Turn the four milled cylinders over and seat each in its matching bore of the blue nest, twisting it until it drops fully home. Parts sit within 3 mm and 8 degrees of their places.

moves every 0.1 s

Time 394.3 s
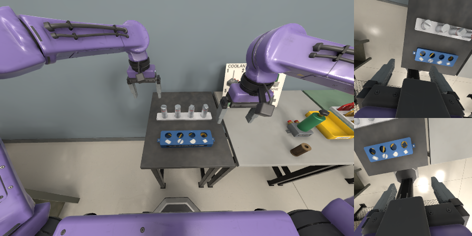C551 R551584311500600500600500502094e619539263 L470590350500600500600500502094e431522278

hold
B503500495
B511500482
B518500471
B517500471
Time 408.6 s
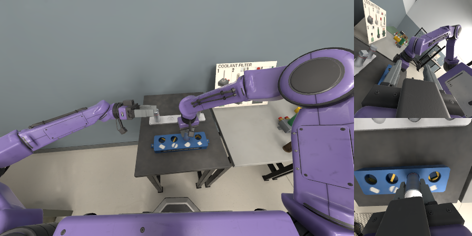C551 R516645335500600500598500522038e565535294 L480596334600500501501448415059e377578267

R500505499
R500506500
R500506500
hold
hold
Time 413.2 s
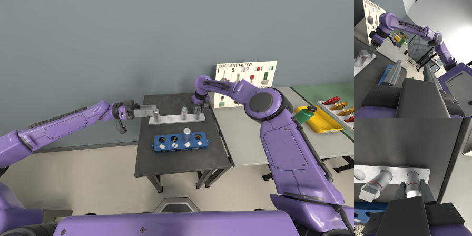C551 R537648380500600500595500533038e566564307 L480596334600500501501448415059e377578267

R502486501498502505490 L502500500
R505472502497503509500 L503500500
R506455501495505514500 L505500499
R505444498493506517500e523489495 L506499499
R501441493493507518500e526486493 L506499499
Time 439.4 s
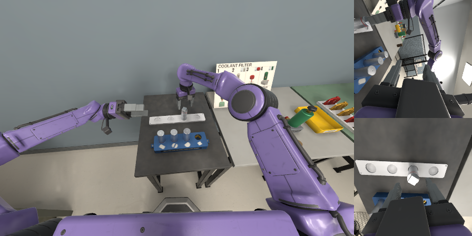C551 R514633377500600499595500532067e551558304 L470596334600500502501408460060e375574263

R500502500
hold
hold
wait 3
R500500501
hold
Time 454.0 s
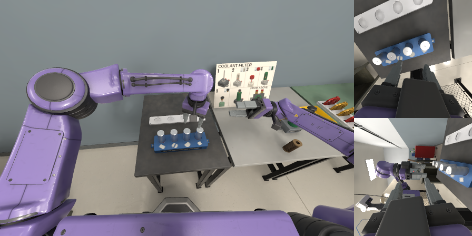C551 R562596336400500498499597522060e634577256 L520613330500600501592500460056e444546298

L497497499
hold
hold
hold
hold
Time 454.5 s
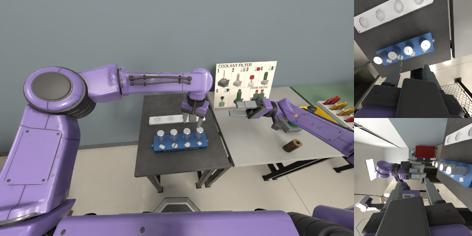C551 R562596336400500498499597522060e634577256 L520613330500600501592501460056e443545298

hold
hold
hold
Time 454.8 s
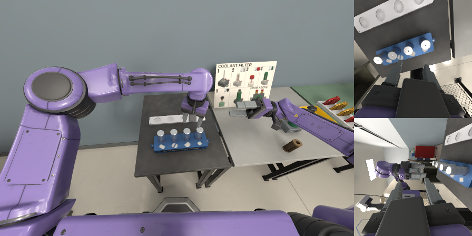C551 R562596336400500498499597522060e633577256 L520613330500600501592501460056e443545298

hold
L500500500
done
